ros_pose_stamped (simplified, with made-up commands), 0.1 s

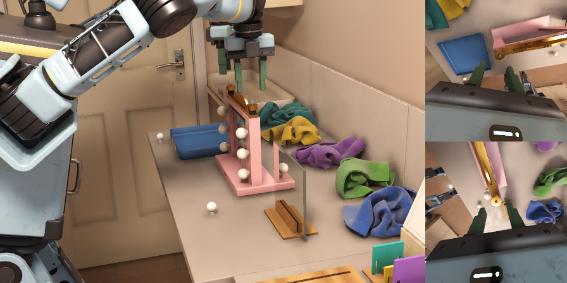R 524 -98 281, 0 -1 -100, 100 -8 1, 45. L 516 131 283, 0 0 -100, -43 -90 0, 45. Base. Camera 186 -1296 586, 18 92 -33, 97 -21 -6
right_pose: {position: {x: 0.5243, y: -0.0977, z: 0.2807}, orientation: {x: 0.736, y: 0.677, z: -0.002, w: 0.005}}
right_gripper: {position: 0.0446}
left_pose: {position: {x: 0.5155, y: 0.1309, z: 0.2834}, orientation: {x: 0.975, y: -0.222, z: -0.001, w: 0.002}}
left_gripper: {position: 0.0446}
base: {forward: 0.0000, left: 0.0000, turn_left: 0.000}

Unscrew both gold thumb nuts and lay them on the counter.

right_pose: {position: {x: 0.5243, y: -0.0973, z: 0.2800}, orientation: {x: 0.734, y: 0.679, z: 0.000, w: 0.007}}
left_pose: {position: {x: 0.5239, y: 0.1200, z: 0.2783}, orientation: {x: 0.974, y: -0.225, z: 0.002, w: 0.004}}
base: {forward: 0.0001, left: 0.0000, turn_left: 0.000}
